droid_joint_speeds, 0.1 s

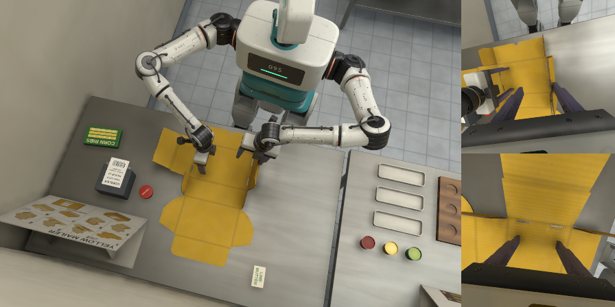R joints 97 36 -115 104 91 -68 -31, 437 -159 855, 0 0 -100, -99 -14 0, 96. L joints 114 24 -108 106 111 -66 84, 412 20 1004, 3 -20 -98, -14 97 -20, 79. Torso joints 376. Base. Camera 872 119 2272, -33 -13 -93, -37 93 0

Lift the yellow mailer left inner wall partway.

[0.02, -0.01, 0.01, 0.02, 0.01, -0.02, 0.02, 0.25, 0.04, 0.40, -0.06, 0.30, -0.08, -0.11, -0.10, 0.38, 0.000, 0.000, 0.000, 0.00]
